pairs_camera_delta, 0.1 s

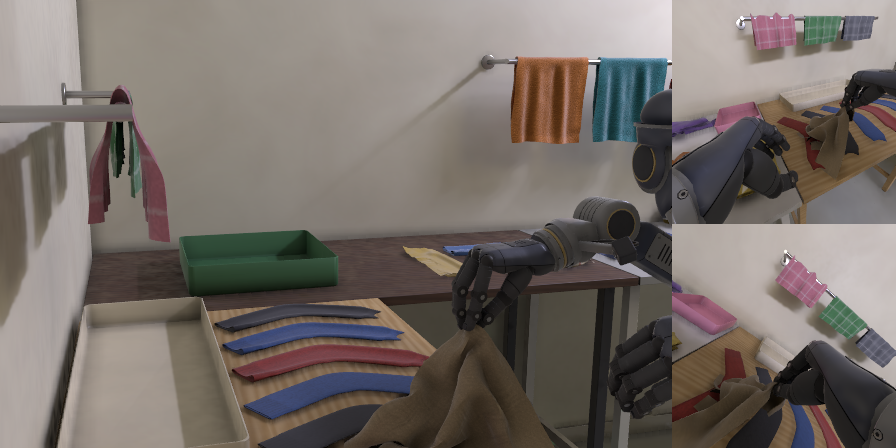R 176 126 968, -49 87 0, -82 -47 -32, 0, tips 15 39 126, 22 51 126, 5 50 127, -13 47 122, -27 49 109. L 319 168 780, -29 68 67, 96 20 21, 32, tips 15 -23 124, 21 -70 125, 4 -70 125, -13 -71 121, -28 -73 110. Base. Camera 468, 0 -98 -19

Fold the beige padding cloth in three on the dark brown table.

R: position x=-5 y=-27 z=-6 rotation rx=-0.8 ry=-0.2 rz=+1.2 thumb thumb_x=+2 thumb_y=+23 thumb_z=-8 index index_x=-1 index_y=-10 index_z=-4 middle middle_x=+0 middle_y=-8 middle_z=-4 ring ring_x=+0 ring_y=+0 ring_z=+0 little little_x=+0 little_y=+1 little_z=+0 | L: position x=+0 y=+0 z=+0 grip=+1 thumb thumb_x=+0 thumb_y=+0 thumb_z=+0 middle middle_x=+0 middle_y=+0 middle_z=+0 little little_x=+0 little_y=+0 little_z=+0 | base forward=+0 left=+0 turn_left=+0.0
